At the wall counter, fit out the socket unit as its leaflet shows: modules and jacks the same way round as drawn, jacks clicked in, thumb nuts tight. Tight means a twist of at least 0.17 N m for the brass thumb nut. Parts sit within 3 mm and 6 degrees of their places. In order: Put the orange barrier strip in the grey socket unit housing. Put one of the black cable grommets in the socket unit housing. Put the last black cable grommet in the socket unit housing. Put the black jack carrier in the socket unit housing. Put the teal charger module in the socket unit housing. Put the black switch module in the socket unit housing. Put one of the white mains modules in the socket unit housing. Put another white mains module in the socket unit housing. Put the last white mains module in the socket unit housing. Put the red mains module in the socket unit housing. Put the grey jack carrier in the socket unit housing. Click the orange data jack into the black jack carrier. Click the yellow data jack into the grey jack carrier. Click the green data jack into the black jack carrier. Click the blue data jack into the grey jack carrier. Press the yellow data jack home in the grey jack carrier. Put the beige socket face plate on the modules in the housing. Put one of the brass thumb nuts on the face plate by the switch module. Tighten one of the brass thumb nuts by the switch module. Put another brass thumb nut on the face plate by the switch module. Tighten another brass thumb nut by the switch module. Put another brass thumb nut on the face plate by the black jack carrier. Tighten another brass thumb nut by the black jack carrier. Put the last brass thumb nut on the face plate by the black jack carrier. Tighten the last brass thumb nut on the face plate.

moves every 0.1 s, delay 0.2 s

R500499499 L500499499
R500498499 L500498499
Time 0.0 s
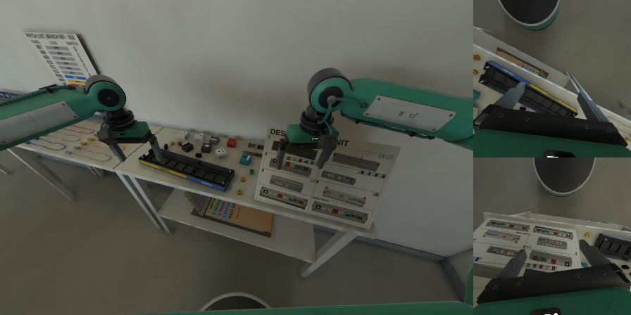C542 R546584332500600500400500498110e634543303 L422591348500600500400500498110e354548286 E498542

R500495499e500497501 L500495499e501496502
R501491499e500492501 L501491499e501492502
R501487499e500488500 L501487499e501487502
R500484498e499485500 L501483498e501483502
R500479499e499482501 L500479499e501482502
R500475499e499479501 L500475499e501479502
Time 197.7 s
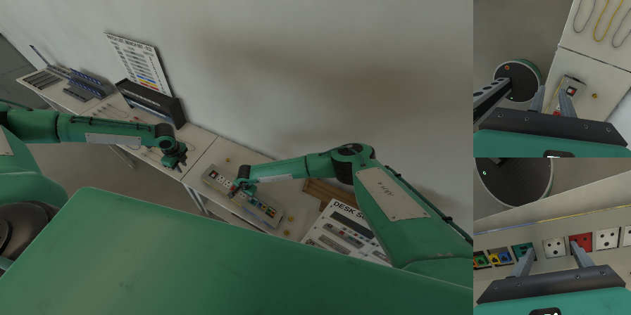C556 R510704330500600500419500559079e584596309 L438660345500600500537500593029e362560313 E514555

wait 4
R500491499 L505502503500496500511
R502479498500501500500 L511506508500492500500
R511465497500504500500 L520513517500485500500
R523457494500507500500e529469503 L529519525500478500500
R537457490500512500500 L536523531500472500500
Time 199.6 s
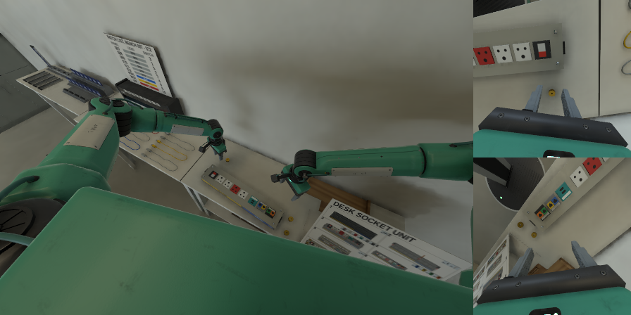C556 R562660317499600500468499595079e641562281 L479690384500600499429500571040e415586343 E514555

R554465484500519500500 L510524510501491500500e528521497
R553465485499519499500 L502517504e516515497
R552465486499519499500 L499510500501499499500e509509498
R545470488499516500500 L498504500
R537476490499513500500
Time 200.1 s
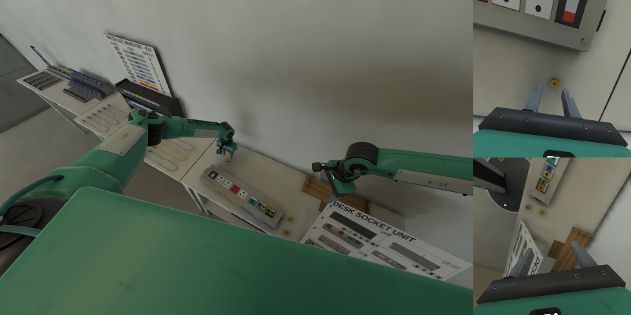C556 R587643310500600501500499600079e654553255 L486701392499600500415500553040e426594343 E514555

R524484494500509499500
R512491497
R503496499500501499500
R500499499
hold
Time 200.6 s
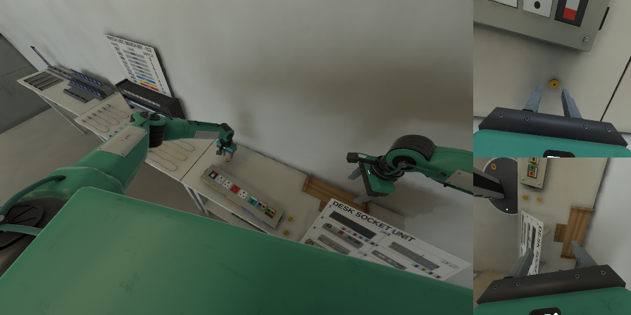C556 R604633306500600501520499598079e660551235 L486703392500600500415500553040e427595343 E514555

hold
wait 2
R498499499
hold
hold
R498499499
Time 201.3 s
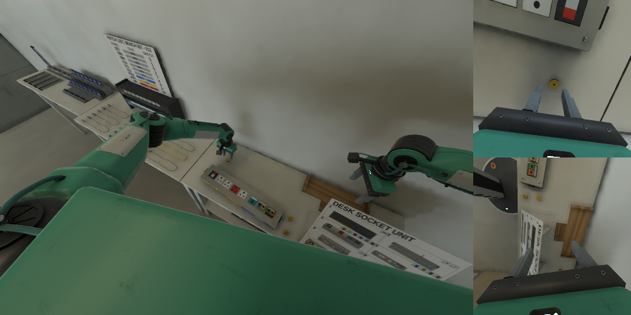C556 R605633306500600500520500598079e660551235 L486703392500600500415500553040e427595343 E514555

hold
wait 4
L499507500
L498516501500501500500
L498522501
L497524502
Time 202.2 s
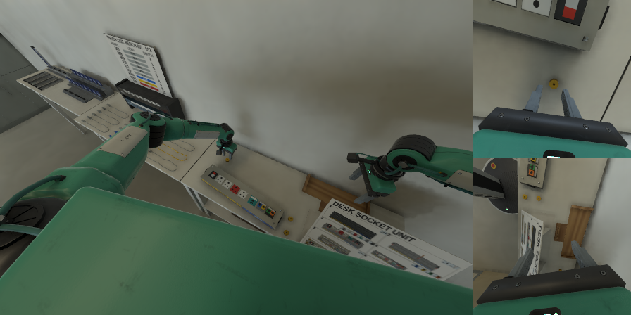C556 R605633306500600500520499598079e660551235 L486704393500600500415500553040e428596343 E514555

L498519501
L498510499
L499503499
hold
hold
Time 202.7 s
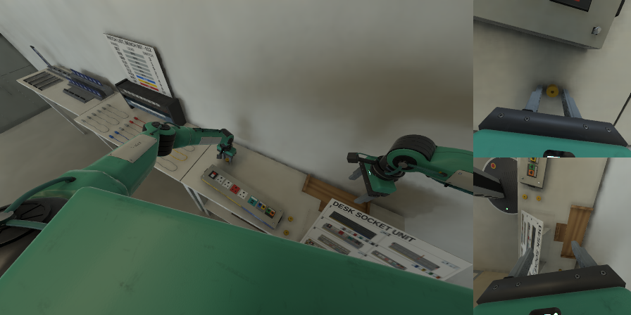C556 R605633306500600500520500598079e660551235 L486714393500600500416500554040e433603339 E514555

L499499499500500501460
hold
hold
hold
hold
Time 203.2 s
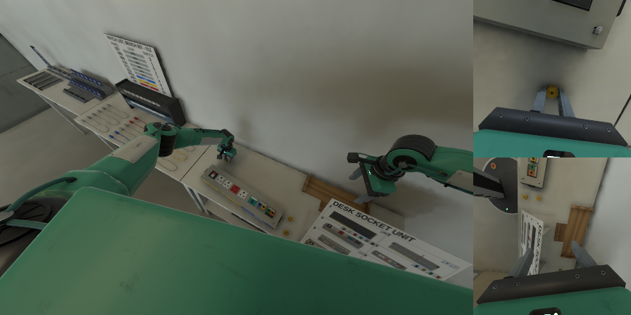C556 R605633306500600500520500598079e660551235 L486715393499600500416499554023e434604339 E514555

hold
L499489499
L499477499
L498460499e481473511
L497448497500497499500e474465512
L488454488500483499500e466469507
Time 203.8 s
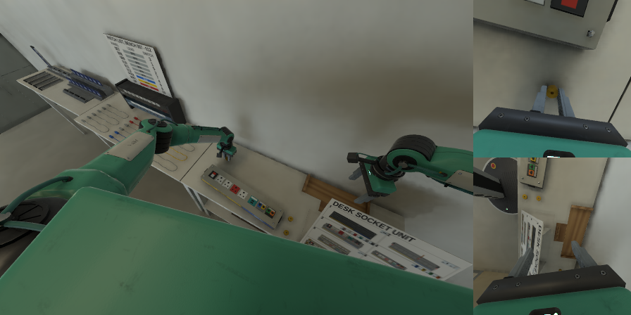C556 R605633306500600500520500598079e660551235 L486709393499600500416499554023e431601340 E514555

L477470477499467500500e462479499
L470487471499457500500e461489493
L469496470500453500500e464496490
L469502468500453500500e465500487
L469502469499453499500e466500486
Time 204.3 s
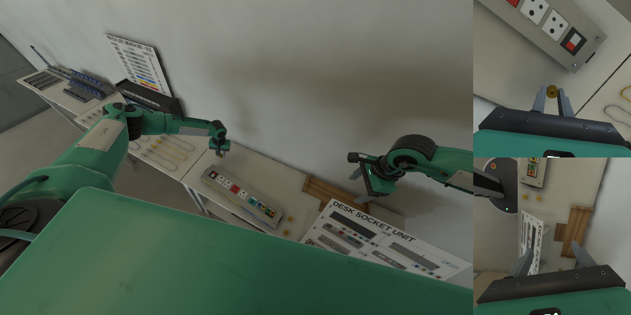C556 R605632306500600501520499598079e660551235 L476692384500600501400499507023e412586343 E514555

L469502469499453499500e467501484
L469502469500453500500e469502483
L469502468500453500500e469502481
L471503470500456500500e471502481
L478505478499466500500
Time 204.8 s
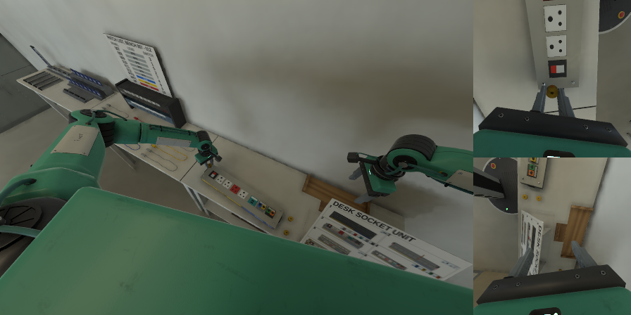C556 R605633306500600500520500598079e660551235 L460694368500600500430500428023e393586335 E514555

L486508485500477500500
L493509492500487500500
L497508497
L499504499
hold
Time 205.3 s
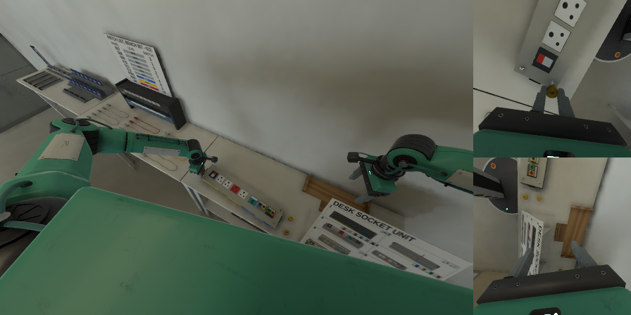C556 R605632306500600500520500598079e660551236 L452698360500600500470500405023e383588327 E514555

L500499499
hold
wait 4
L502502499
L505506499
L504508499
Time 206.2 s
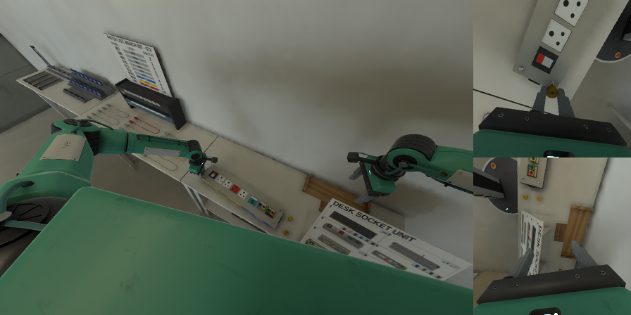C556 R605632306500600500520500598079e660551235 L452698360500600500469500405023e384589327 E514555

L501509499
L500508499
L500505498
hold
hold
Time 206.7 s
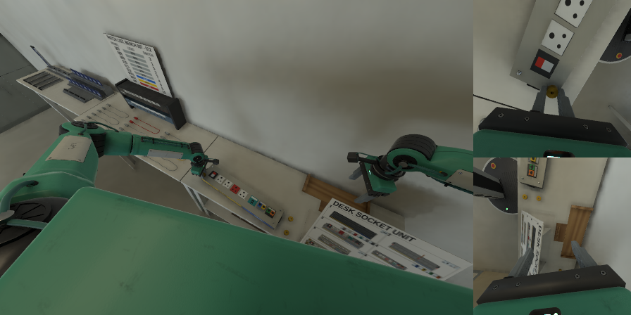C556 R605632306500600500520500598079e660551235 L453703360500600500469500405023e386592328 E514555

hold
L499501500
L499503500500501500500
L500502499500504500500
L500500499500510500500
L500500499500527500500e505495506
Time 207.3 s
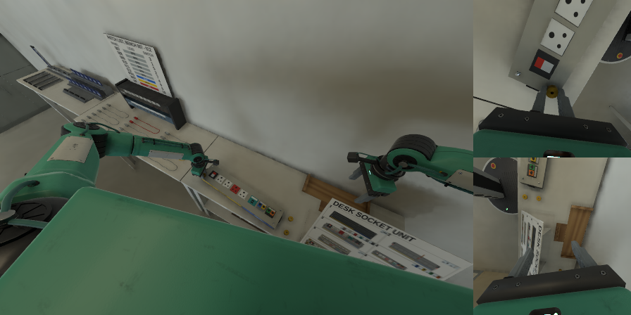C556 R605632306500600500520500598079e660551236 L453704360500600500468500405023e387592328 E514555

L500500499500544500500
L500500499500552500500e507492508
L500500499500554499500
L499500499500554499500e507491508
L499500499501554500500
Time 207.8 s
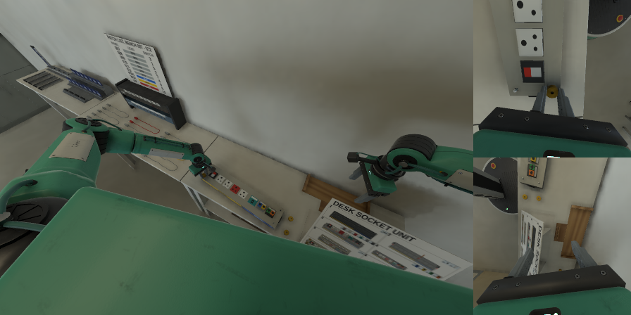C556 R605632306500600500520500598079e660551236 L453704360500600500422500437022e388589330 E514555

L499500499501553500500
L499500499500553500500e508492508
L499500498500554500500
L499500498500554500500
L499500499500555500500
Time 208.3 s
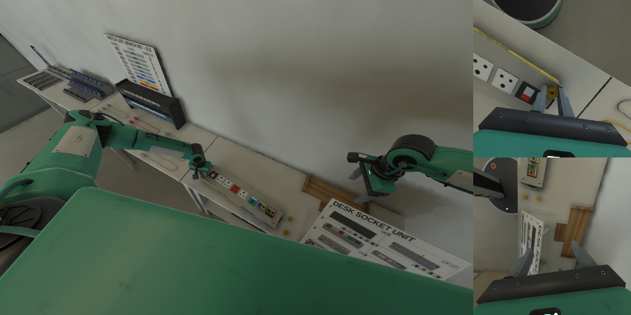C556 R605633306500600500520500598079e660551236 L453704360500600500405500531022e391585334 E514555

L499500499500554500500e502500501
L499500499500553500500
L498500499500553500500e500503499
L498500499500554500500
L498500499501554500500
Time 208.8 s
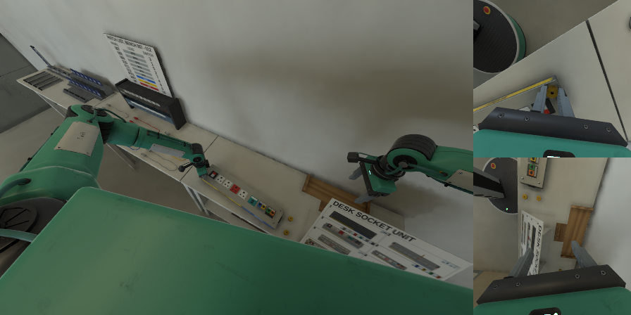C556 R605632306500600500520499598079e660551236 L453704360500600500474500597022e393583335 E514555

L498500499501555499500e502500501
L498500499500555499500
L498500499500554500500e502500501
L499500499501551500500e500504499
L499500500501539500500
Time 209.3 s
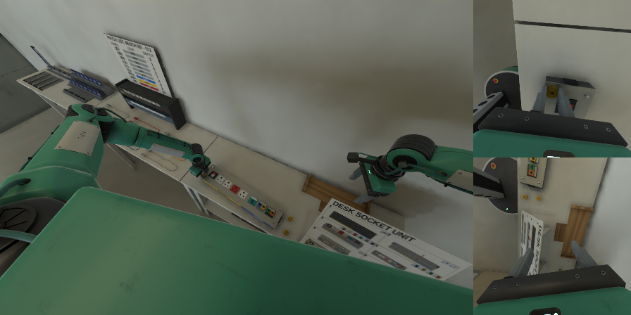C556 R605633306500600500520500598079e660551236 L453705360500600500567500574022e393582336 E514555

L499500500501527500500
L499500500500519500500
L499500500500518500500
L499500500500518500500
L499500500501520500500e499505498
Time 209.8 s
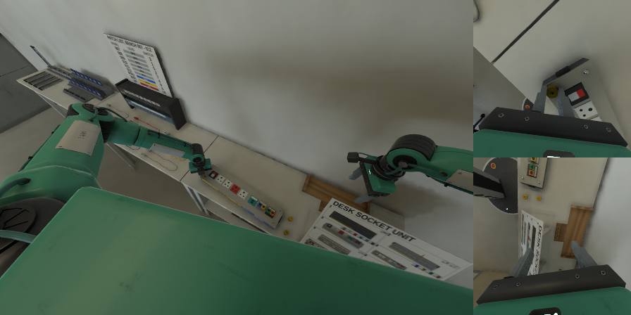C556 R605632306500600501520499598079e660551236 L453704360500600500598500518022e393582336 E514555

L499500500501532499500
L499500500500546499500
L499500499500553500500
L499500499500550500500
L499500499500532500500
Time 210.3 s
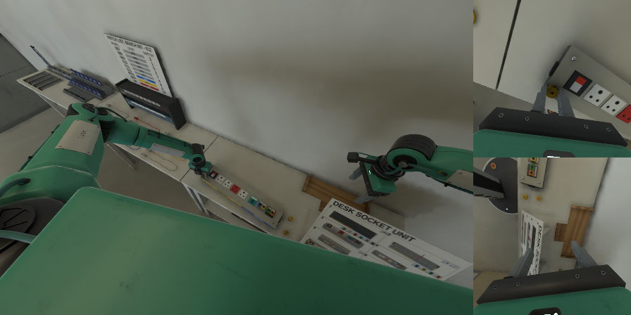C556 R605632306500600500520500598079e660551236 L453704360500600500594500465022e394582336 E514555

L499500499500512500500
hold
hold
L499499499500496500510
L500499499500489500500
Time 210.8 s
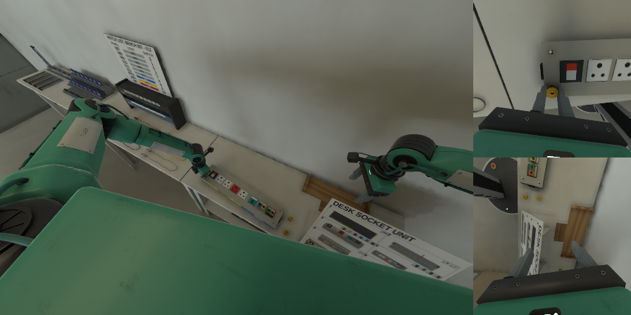C556 R605632306500600500520500598079e660551236 L453704360500600500567500426022e395580338 E514555

L500499499500472500500
L500499499500455500500
L500499499500445500500e494508494
L499499499500444500500
L500499500500444500500
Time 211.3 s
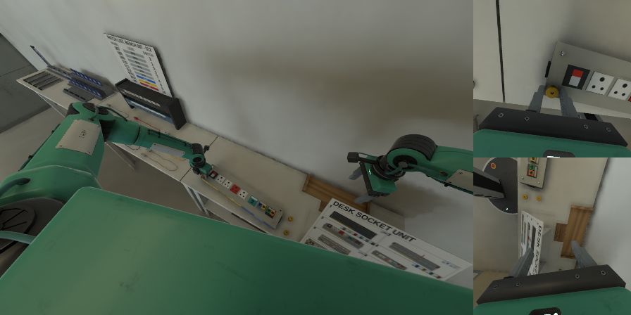C556 R605632306500600500520500598079e660551235 L453704360500600500590500457032e393582336 E514555

L500499499500445500500e495509494
L500499500500444500500
L499499499500444501500
L499500499500443501500e497509494
L500499499500445500500
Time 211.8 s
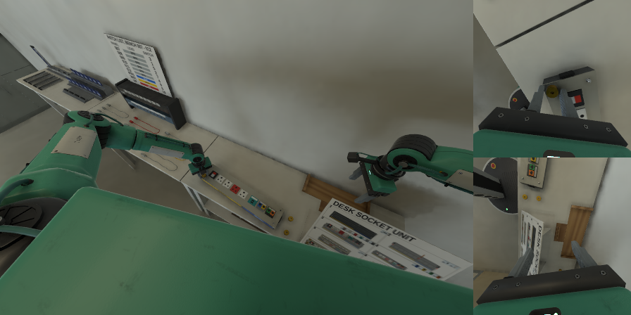C556 R605632306500600500520500598079e660551235 L453704360500600500584500555032e390587332 E514555

L500499499500444500500
L500499499500444500500e498509495
L500499500500445500500
L499500499500444500500
L499500499500444500500e498509494
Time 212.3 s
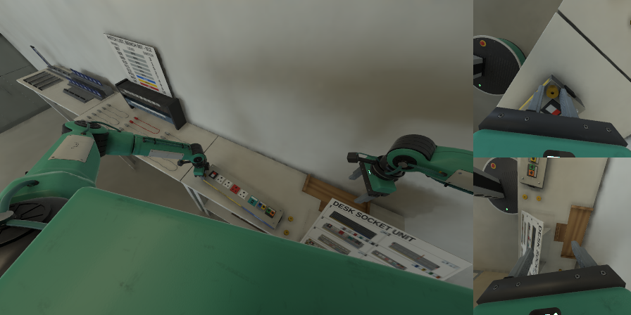C556 R605633306500600500520500598079e660551236 L453704360500600500495500600032e387591329 E514555

L500499499500444500500
L500499500500444500500
L500500499500444500500e499510494
L500499499500444500500
L500499499500443500500
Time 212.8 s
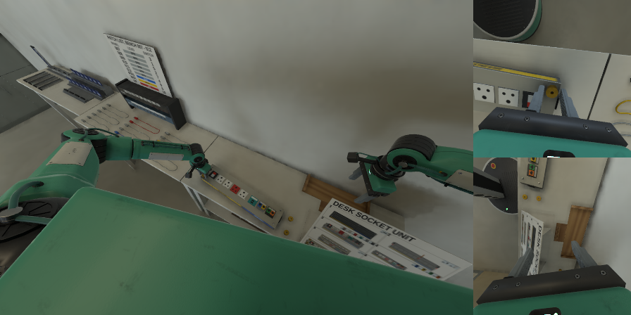C556 R605632306500600500520500598079e660551236 L453704360500600500412500547032e385596325 E514555

L499499499500444500500e499509494
L499499499500443500500
L500499499500445500500
L500500498500449500484e500509494
L500500499500470499500
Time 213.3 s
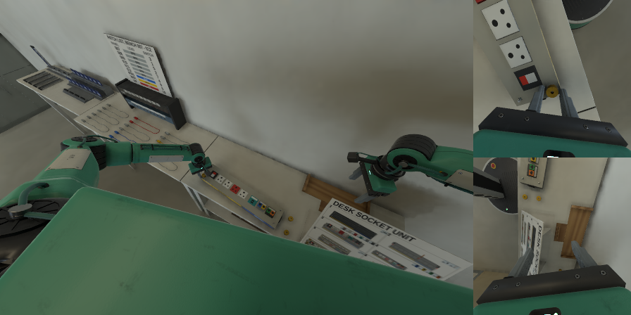C556 R605632306500600500520500598079e660551236 L453704360500600500415500448032e384601321 E514555

L500499500500499499500
L500499500500527500500
L500499499501546500500
L500499499501555500490e504491509
L500499499501557500500
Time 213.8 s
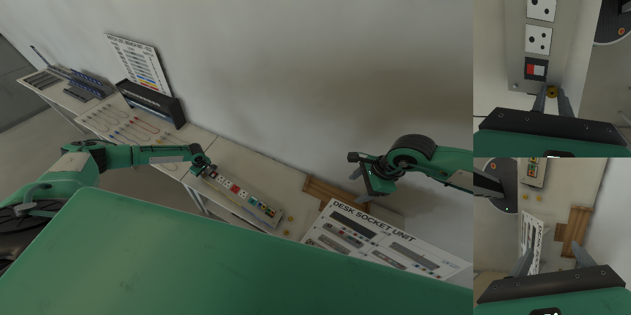C556 R605632306500600500520499598079e660551236 L453704360500600500434500425023e383603320 E514555

L500500499500556500500
L500500499500556500500e504490509
L500500499500556500500
L500500499500556500500
L500500499500556499500e505492508
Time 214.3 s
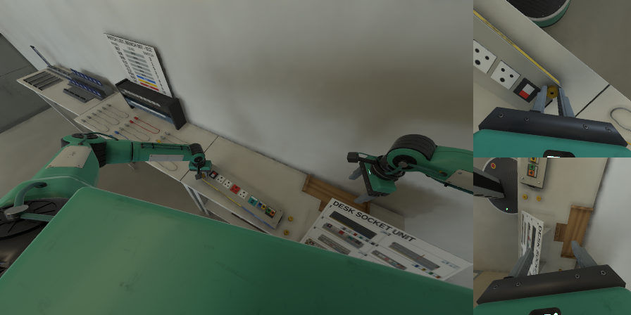C556 R605632306500600500520499598079e660551236 L453704360500600500402500518022e385598324 E514555

L500500499500556499500
L500500499501556500500
L500500499501556500500e506491509
L500500499500556499500
L500500499500556500500
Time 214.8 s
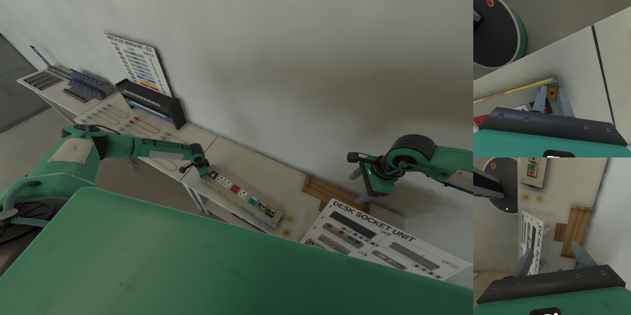C556 R605633306500600500520499598079e660551236 L453704360500600500465500594022e386593327 E514555

L500500499500556500500e506492507
L500500499500556500500
L500500499500556499500e507491508
L500500499500556499500
L500500499501556499500
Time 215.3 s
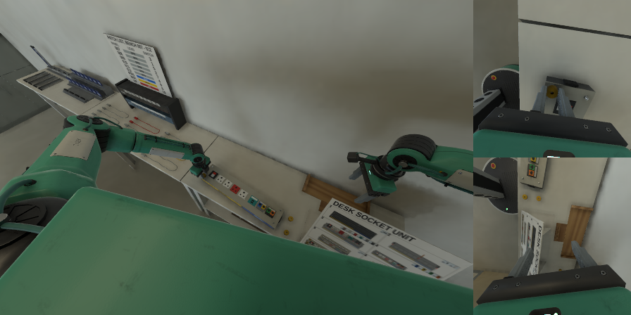C556 R605632306500600500520499598079e660551236 L453704360500600500562500578022e389588331 E514555

L500500499501556499500e508491508
L499500499501557500500
L499500499500556500500
L499500499500556500500
L499500499500552499500e510492508
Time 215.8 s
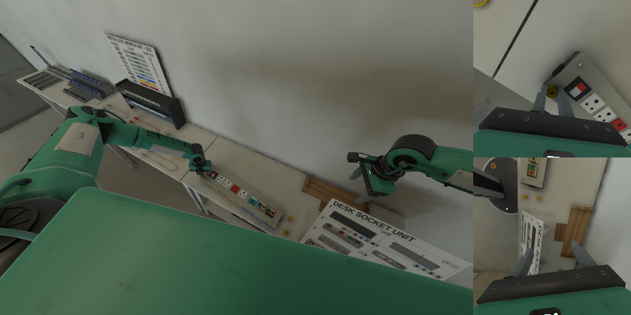C556 R605632306500600500520500598079e660551236 L453704360500600500599500487022e393583335 E514555

L499500499500534499500
hold
hold
L499499499500500500500
hold
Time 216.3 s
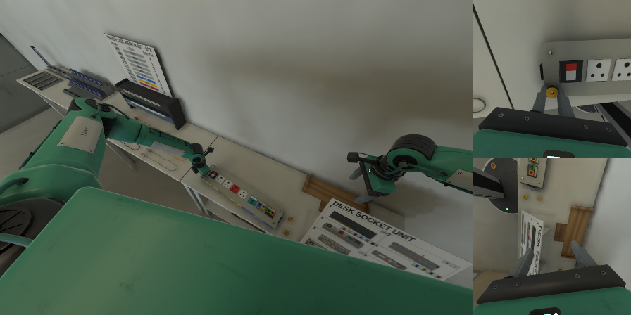C556 R605632306500600500520500598079e660551236 L453704360500600500566500425022e395580338 E514555

L499499499500499500510
L499499499500496500500
L499499499500489500500
L500500499500472500500
L500500499500454500500
L500499499500446500500
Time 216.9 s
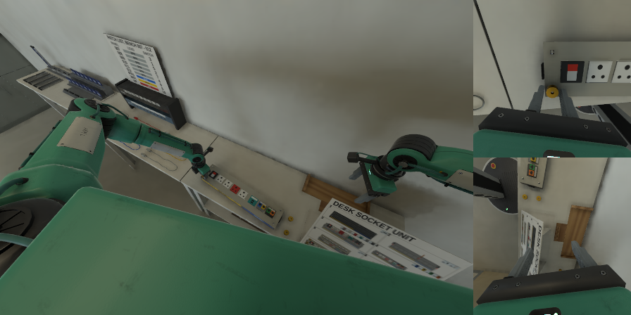C556 R605632306500600500520500598079e660551235 L453704360500600500572500430032e395580337 E514555

L499499499500444500500e495509494
L500499499500444500500
L500499499500444500500
L500500499500444500500e496508495
L499499499500444500500
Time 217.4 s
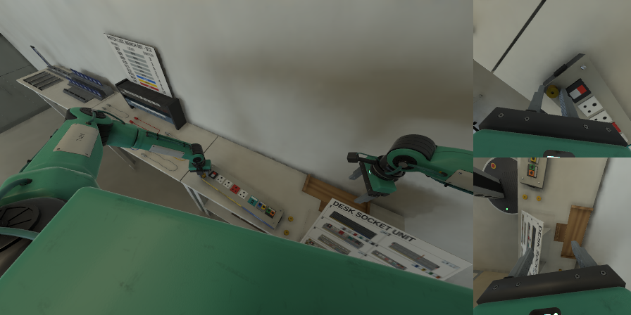C556 R605633306500600500520499598079e660551236 L453705360500600500599500517032e391585334 E514555

L500499499500444500500
L500499500500444500500
L500500499499444500500e498509495
L499500499499444500500
L499499499500445501500
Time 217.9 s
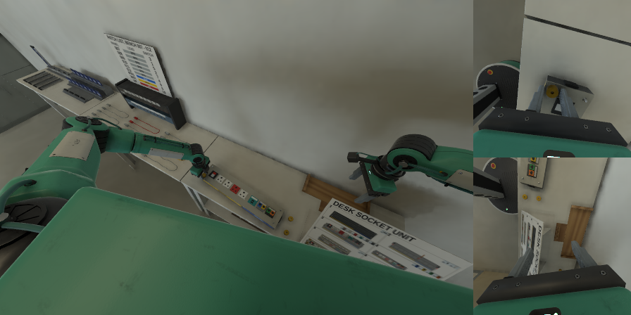C556 R605632306500600500520500598079e660551235 L453704360500600500537500593032e388590330 E514555

L500499500500443501500
L500499499500443500500e498509494
L499499499500445500500
L500499499500445500500
L500500499500443500500e499509494
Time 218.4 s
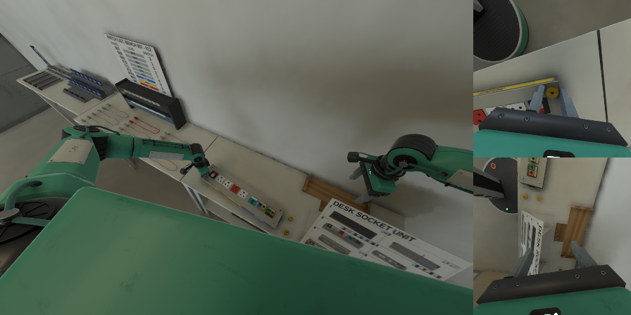C556 R605632306500600500520500598079e660551235 L453704360500600500438500579032e386594326 E514555

L500500499500444500500
L500499500500444500500
L499499499500444500500e499509494
L499499499500444500500
L500499499500444500500
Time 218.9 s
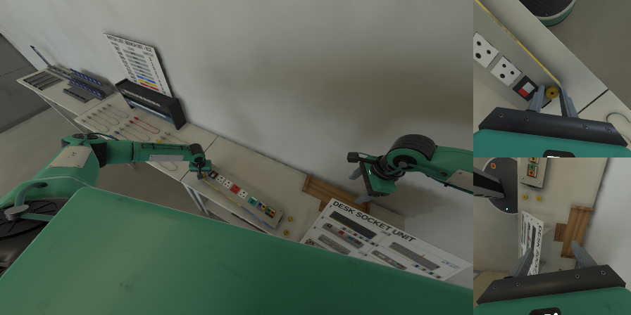C556 R605632306500600500520500598079e660551236 L453705360500600500401500488032e384599322 E514555

L500500499500448500484
L500499499500471500500
L500499499501498500500e501499502
L500500499501527500500e502493507
L500500499500546500500
